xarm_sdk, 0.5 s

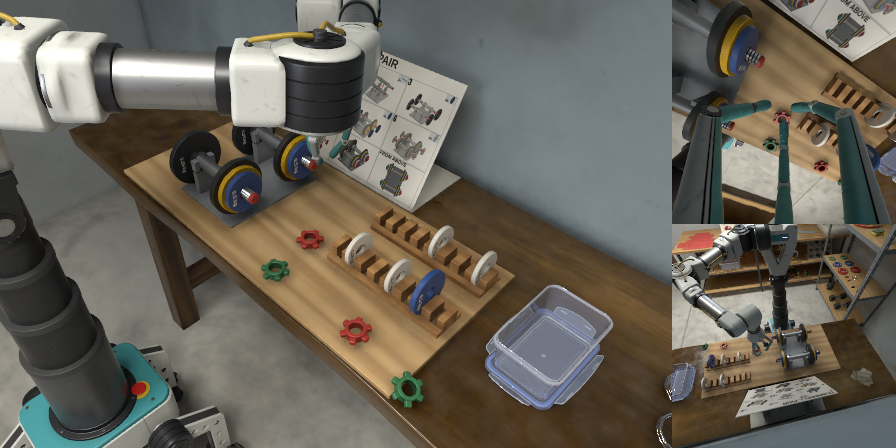R 554 -215 181, 0 0 -100, 0 -100 0, 31, tips 0 -29 200, 16 9 199, -16 9 199. Base. Camera -70 -881 797, 53 53 -66, 71 -71 0
arm.set_servo_cartesian([554.2, -215.2, 180.6, -179.9, -0.3, -0.2])
arm.set_gripper_position(152)
arm.move_thumb(0.0, -28.8, 199.5)
arm.move_index(16.3, 9.4, 199.1)
arm.move_middle(-16.0, 9.2, 199.2)
base.move(0.0, 0.0, 0.0)

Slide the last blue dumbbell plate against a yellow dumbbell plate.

arm.set_servo_cartesian([523.9, -398.3, 180.7, -180.2, 0.1, -0.2])
arm.set_gripper_position(122)
arm.move_thumb(0.0, -21.4, 199.0)
arm.move_index(15.4, 8.9, 199.9)
arm.move_middle(-16.1, 8.8, 200.0)
